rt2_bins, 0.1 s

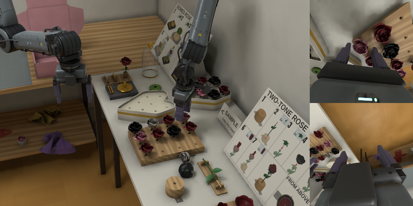R 388 54 261, 0 0 -100, 0 -100 0, 94. L 254 457 81, 0 0 -100, 87 -50 0, 62. Base. Camera 1568 247 1048, -82 6 -57, 7 100 1

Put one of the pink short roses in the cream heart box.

0 128 128 128 128 128 128 0 128 128 126 128 128 128 163 128 128 128
